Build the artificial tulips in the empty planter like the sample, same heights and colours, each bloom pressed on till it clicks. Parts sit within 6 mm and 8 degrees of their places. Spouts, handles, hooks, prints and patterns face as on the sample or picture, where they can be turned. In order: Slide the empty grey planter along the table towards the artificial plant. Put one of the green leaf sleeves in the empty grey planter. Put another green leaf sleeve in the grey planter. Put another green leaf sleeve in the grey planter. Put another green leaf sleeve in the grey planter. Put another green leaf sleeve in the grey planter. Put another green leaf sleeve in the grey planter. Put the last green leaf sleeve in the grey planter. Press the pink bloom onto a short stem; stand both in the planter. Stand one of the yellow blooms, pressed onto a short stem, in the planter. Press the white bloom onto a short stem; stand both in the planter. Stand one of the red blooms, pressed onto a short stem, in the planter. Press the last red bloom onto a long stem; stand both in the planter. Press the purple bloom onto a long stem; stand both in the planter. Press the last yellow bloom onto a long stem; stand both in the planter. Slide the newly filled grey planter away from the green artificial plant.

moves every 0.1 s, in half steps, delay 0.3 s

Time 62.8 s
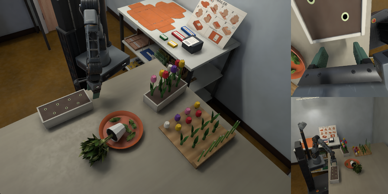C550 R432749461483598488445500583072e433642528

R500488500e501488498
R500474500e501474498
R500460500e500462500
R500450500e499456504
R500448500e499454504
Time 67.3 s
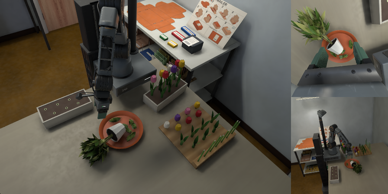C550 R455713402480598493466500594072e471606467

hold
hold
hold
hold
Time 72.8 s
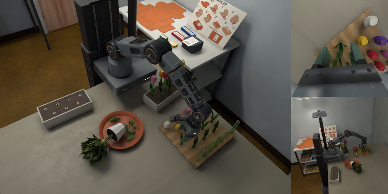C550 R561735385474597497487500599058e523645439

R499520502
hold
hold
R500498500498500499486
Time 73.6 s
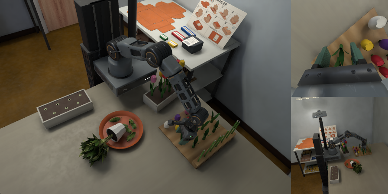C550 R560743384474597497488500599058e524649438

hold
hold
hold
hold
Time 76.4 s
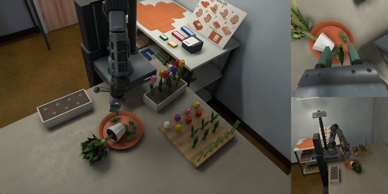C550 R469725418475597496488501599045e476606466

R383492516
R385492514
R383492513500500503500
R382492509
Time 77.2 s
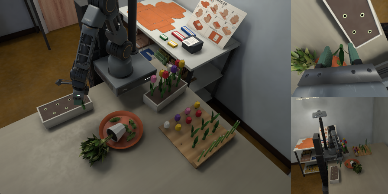C550 R418723426475597496487501599045e461606470

R381498500
R379498499
R384500497
R389504494499500502500
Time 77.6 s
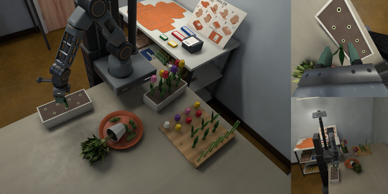C550 R397722428475597496487500599045e451610467

R413510491
R440512493
R468508494
hold
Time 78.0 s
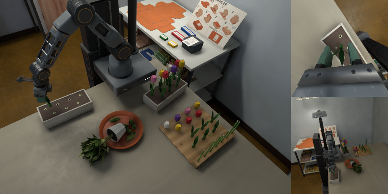C550 R371722427475597496487501599045e438616464

R498500499
hold
hold
hold
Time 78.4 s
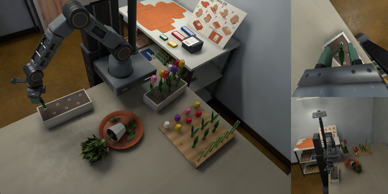C550 R365724427474597496487501599045e432620463

hold
R497510500
R494520500
R496522499
R498516499500500500509
R500508500
hold
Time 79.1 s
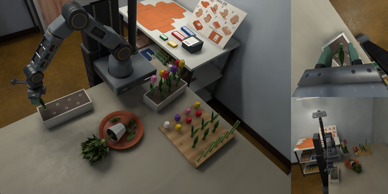C550 R365726427474597496487501599045e431621462

hold
R500500500
hold
hold
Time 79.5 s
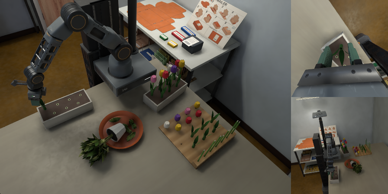C550 R365728427474597496487501599048e430622462

hold
R500480500
R501462498500500500503
R507456498
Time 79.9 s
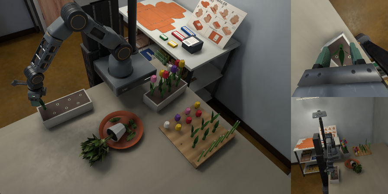C550 R365728427474597496487501599054e430622461

R518466497500496500500
R545478491500492500500
R570488483500490500500
R593496477500488500500
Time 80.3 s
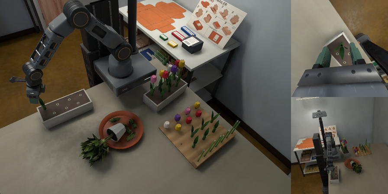C550 R365721426474596496486501599054e433619463

R606500475500486500500
R612502475501484498500
R612504475501484498500
R612504475500484500500
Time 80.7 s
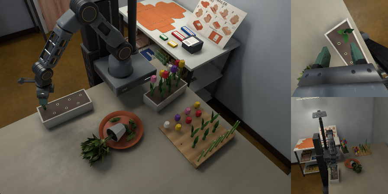C550 R381719423474596494479501598057e442614464

R612506475498484499500
R612506475500484497500
R612506475501484498500
R612508475500484500500
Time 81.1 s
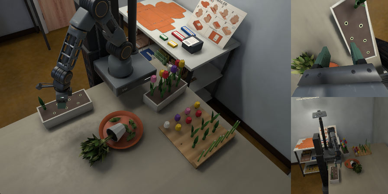C550 R402719418475596492469500595057e453609465

R613508473500486500500
R610508473498486499500
R610508473500484497500
R613510473501484498500
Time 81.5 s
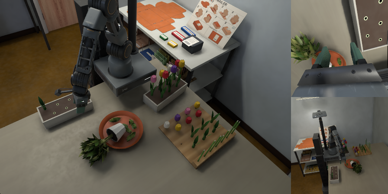C550 R428721412476596488457500590057e462607466

R614510474501484498500
R613510473500484500500
R613508473498484499500
R611510472500484497500
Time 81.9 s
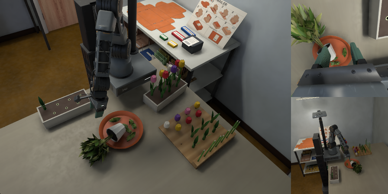C550 R451722406478596486447500585057e469607465

R613510473501484498500
R614510472500484500500
R613510473500484500500
R613510473500484497500
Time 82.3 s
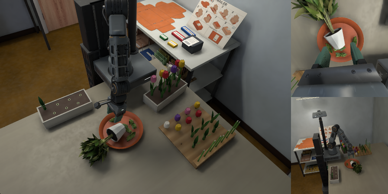C550 R472724402479596484439500579057e477608461

R613510473500484497500
R614510472500484500500
R614510472500484500500
R614510472501484498500
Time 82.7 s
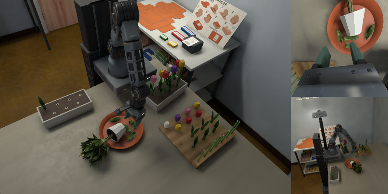C550 R498726396482597481429500571057e486612455

R613510473500484497500
R613510473498484499500
R613510473500484500500
R613512473501484498500
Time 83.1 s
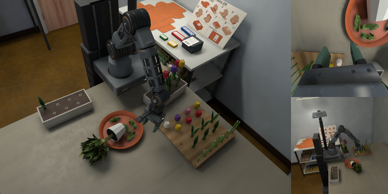C550 R519728391483597480422500563057e498618450

R612512475501484498500
R612510475498484499500
R612510475498484499500
R607510473500486500500
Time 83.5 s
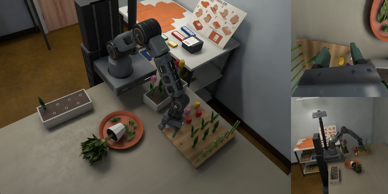C550 R542730385486597478416500554057e509626446

R600508475500486500500
R582508481498488499500
R559506487500492497500
R531502492
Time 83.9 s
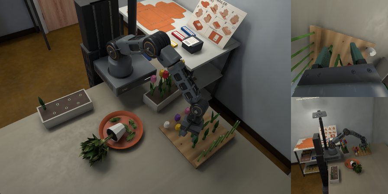C550 R568732379488597477410499544057e521639442

R510500495500498500500
hold
hold
hold
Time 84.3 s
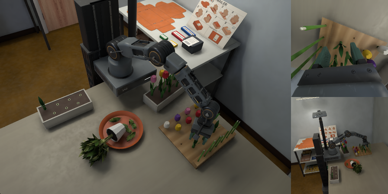C550 R579733377490597476408500539057e527650441

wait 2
R500518497
R501538496
R500548497
R500540497
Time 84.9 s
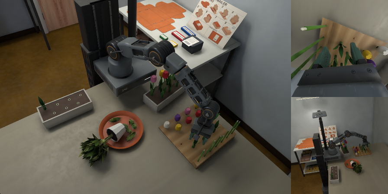C550 R579733377490597476408500538057e527650441

R500524500
hold
hold
R500500500498500499486
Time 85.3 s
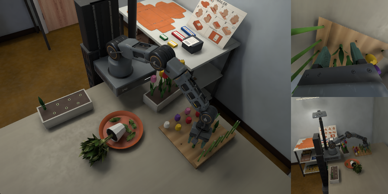C550 R579742376490597476408500538057e529655439

hold
hold
hold
hold
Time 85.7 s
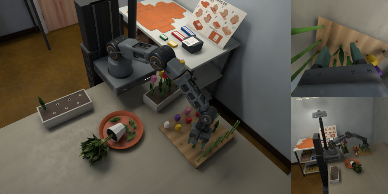C550 R579743376490597476408500538057e529655439

hold
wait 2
R499480502
R496460502
R478448510
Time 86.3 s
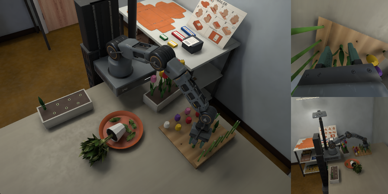C550 R579743376490596476408500538045e529655439

R456452520502498501500
R430456532
R409464541500496500500
R398472545
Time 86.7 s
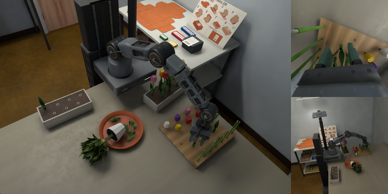C550 R578737377490596476408501538045e527649441

R394478543500496500500
R393482542
R391484541502496501500
R391486538
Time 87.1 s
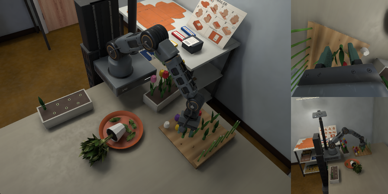C550 R560728385491596475407501536045e516631446

R392488537500498500500
R392490534500496500500
R391490535
R389490534502496501500
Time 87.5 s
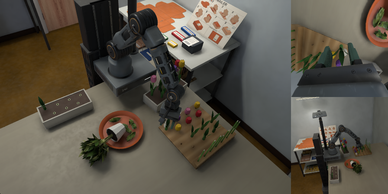C550 R537725394492597475406501534045e503618453

R390490530
R389492528499498502500
R389492528499496502500
R390492527
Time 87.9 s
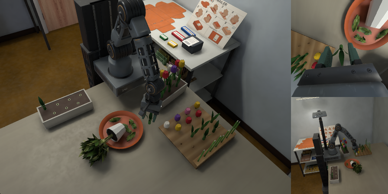C550 R514723401493597475405501531045e491610461

R387494524502498501500
R388494523502496501500
R387494521
R387494518500496500500
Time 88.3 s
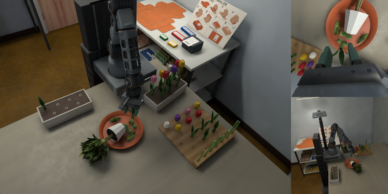C550 R494721407493596475404501529045e480606469

R385494517
R385494514499496502500
R385496514
R383498513502498501500
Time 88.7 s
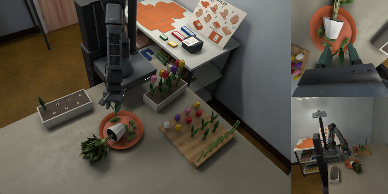C550 R471720412494597475404501527045e473604475

R383498510502496501500
R383498507
R381498506499496502500
R380500505
